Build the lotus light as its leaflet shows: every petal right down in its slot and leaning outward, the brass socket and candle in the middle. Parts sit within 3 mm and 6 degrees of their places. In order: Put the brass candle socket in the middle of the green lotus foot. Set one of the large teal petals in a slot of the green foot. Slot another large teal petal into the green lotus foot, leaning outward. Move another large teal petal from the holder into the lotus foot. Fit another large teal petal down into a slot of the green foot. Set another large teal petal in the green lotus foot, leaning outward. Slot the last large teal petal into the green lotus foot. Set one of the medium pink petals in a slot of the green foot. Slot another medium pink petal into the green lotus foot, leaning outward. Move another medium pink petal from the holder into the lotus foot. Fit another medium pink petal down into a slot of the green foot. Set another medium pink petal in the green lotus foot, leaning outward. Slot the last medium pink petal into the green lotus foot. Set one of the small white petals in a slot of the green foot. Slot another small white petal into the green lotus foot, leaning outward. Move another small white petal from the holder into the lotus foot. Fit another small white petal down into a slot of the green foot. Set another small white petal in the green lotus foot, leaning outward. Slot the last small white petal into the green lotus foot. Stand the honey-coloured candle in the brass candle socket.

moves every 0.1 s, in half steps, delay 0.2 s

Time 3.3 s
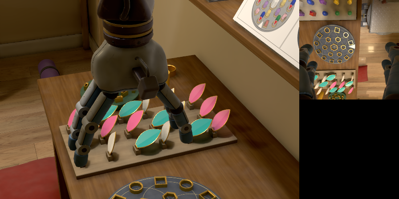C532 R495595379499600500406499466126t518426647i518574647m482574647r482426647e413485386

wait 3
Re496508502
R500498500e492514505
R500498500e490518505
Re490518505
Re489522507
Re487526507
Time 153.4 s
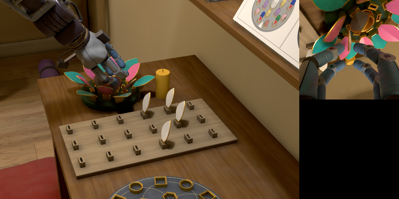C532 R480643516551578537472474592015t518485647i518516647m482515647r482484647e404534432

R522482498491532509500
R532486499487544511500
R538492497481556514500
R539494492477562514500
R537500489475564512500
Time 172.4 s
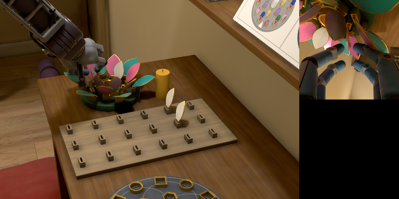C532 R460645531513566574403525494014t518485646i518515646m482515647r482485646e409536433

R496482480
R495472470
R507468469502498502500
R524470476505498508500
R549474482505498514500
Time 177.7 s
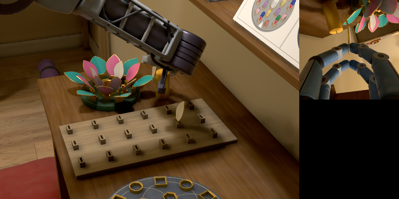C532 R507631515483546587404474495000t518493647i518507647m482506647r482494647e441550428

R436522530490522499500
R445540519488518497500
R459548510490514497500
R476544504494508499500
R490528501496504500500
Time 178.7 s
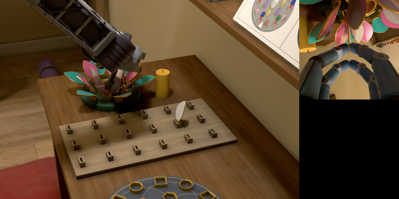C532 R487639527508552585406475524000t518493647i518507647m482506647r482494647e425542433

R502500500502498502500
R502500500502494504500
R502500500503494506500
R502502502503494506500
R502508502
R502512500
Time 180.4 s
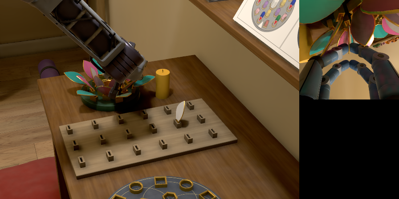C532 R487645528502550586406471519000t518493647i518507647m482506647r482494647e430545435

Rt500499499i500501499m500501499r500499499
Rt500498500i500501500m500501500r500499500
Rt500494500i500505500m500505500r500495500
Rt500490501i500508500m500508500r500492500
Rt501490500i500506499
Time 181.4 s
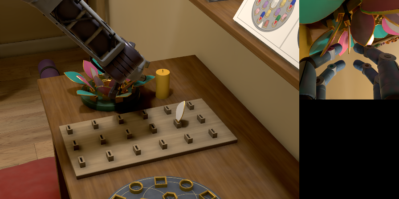C532 R487645528502550586406471519019t519480646i518516646m482516647r482484647e430545435

R500486474500498500500
R501478464498496496500t500502500
R503472466493492485500
R508470475485484469500t500502501
R513470487476472456500t500502500
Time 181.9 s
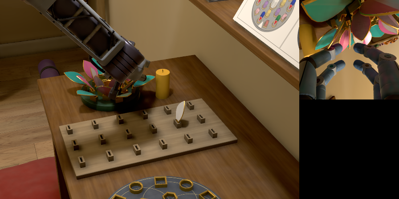C532 R487642523501551586406472518019t518481646i518516646m482516647r482484647e429543432

R517468492467460443500t500502500
R520472494462452437500
R520476494462448437500t500501500
R520482494461444441500
R520486494457442444500
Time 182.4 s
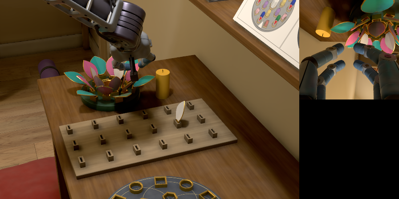C532 R491634518504570571403521485016t518484647i518516646m482516647r482484647e422539428

R519494492455440446500
R517500490453436450500
R519506488450432454500
R519510488448430456500
R517514486444428461500
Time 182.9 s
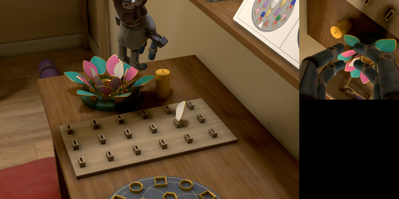C532 R496632516510587548441544432016t518484647i518516646m482516647r482484647e421539432

R517518486441426467500
R517522486439426473500
R517526484436426480500
R517526484432426486500
R519526486429426492500
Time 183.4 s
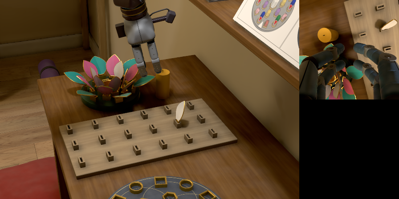C532 R501637511523597507518503402016t518484647i518516646m482516647r482484647e423544441

R519526484428428498500
R521526482426430507500
R520522480427432516500
R522520480428434524500
R526514478431436534500
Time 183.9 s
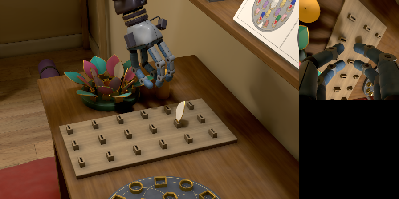C532 R507644505534587465573452451016t518484647i518516646m482516647r482484647e427555456

R530508473435440542500
R532500471442444549500
R534494471447448557500
R534492475455456556500
R530492479466466549500
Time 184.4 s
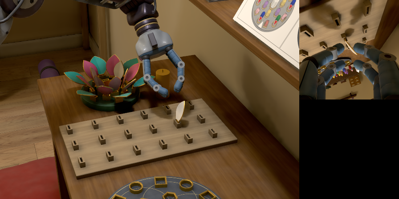C532 R514645498534571438594477524016t518484647i518516646m482516647r482484647e435569466

R525492484477476536500
R519494490486484523500
R512498497493492511500
R506498499
R502500500
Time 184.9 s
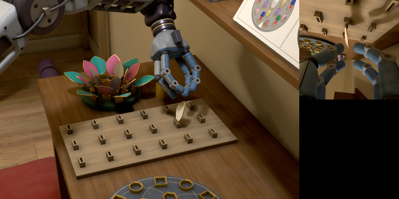C532 R521643493526566429586516547016t518484647i518516646m482516647r482484647e442579469

R500500500500500500500
hold
R502502498498500502500
R504506496499500506500
R505512490497500510500
R508516481495500514500
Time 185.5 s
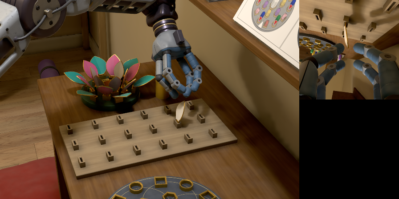C532 R521643493526565429586519548016t518484647i518516646m482516647r482484647e443580469

R508520481495500514500
R507514485499500510500
R503508492
R502502496500500502500
hold
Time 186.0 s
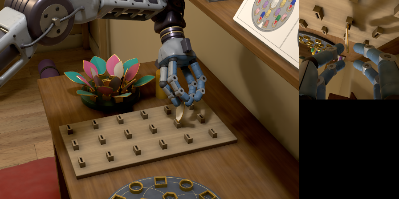C532 R523647489519566427583529548016t518484647i518516646m482516647r482484647e447584468

hold
Rt500502500i500499500m500498500r500502500
Rt500505500i500496500m500494500r500506500
Rt500505500
Rt500505500i500496500m500494500r500506500
Rt500505500i500496500m500494500r500506500
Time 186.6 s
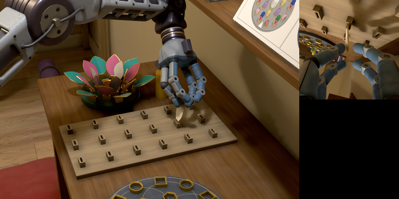C532 R523647489519566427583530548010t518488647i518514646m482513647r482487647e447584468

Rt500505500i500496500m500494500r500506500
Rt500501500i500496500
R498492498500500498500t500499499i500495500
R496484498501500494500t500499499i500495500m500497499r500503499
R492472501501498492500t500505498i500497498m500493497r500506497
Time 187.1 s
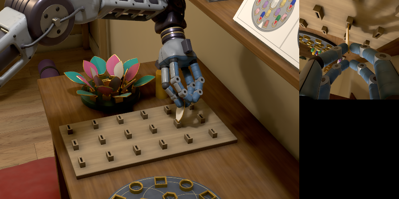C532 R523647489519566427583530548001t518492647i518508646m482507648r482493648e447584468

R488470503497496494500t500509497i500494497m500489495r500511495
R479474514490488497500
R468486527482476500500t500506498i500493496
R453490540476466504500i500492496
R446490549474458506500
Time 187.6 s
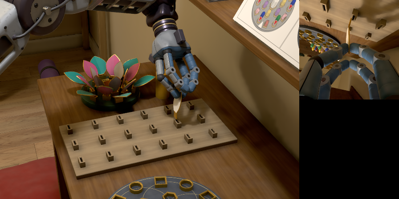C532 R521641489525563426582527550000t518494646i518507646m482506647r482494647e443578468

R441480557479454510500
R439468560487452515500
R439458562496450520500
R439454562504446522500
R439456562510444519500
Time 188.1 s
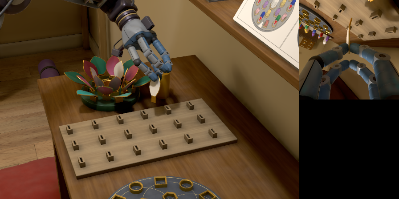C532 R506635504551553432552544573000t518494646i518507646m482506647r482494647e428570472

R437464562514442517500
R437476564515442515500
R435486564517440511500
R435502562519440506500
R435514560518440504500
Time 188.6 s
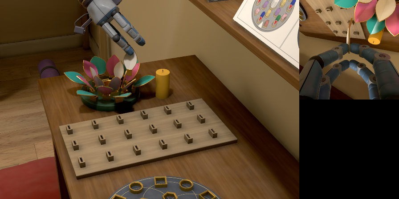C532 R490626522568567470501541591000t518494646i518507646m482506647r482494647e410551462

R439528556518442500500
R442538547518448498500
R451546536514458497500
R466546527510470497500
R481540516506482499500
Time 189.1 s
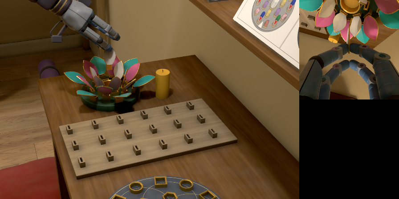C532 R473632537571568516455527585000t518494646i518507646m482506647r482494647e400541450

R491528507
R496514502502498500500
hold
hold
hold
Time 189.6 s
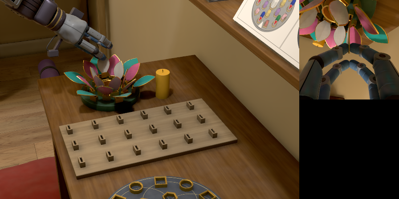C532 R469640541569567527445524580000t518494646i518507646m482506647r482494647e399541451

R500500500498500498500
R500500500498500496500
R500502500495500494500
R500502500495500494500
R500506502
R500510500500502498500
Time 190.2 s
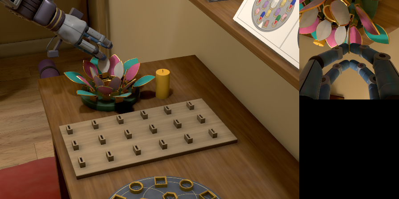C532 R469640541571566526446526580000t518494646i518507646m482506647r482494647e399542452

R500516500
R500518500
R500518500
R500514500
R500508500
